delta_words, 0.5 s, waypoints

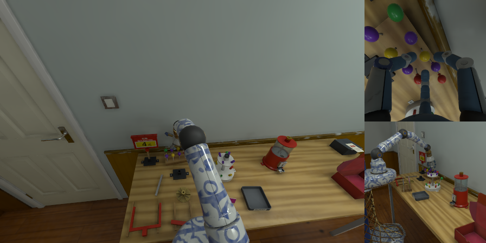R -31 728 670, -6 97 25, 78 -11 61, 37, tips 0 -27 146, 23 13 146, -24 13 146. Base. Camera 845, 0 59 80, 100 0 0

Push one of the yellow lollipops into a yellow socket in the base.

R down 24 away 6 tipaway 1 tipleft 1 close 9t500504500i496498500m504498500 B500500500
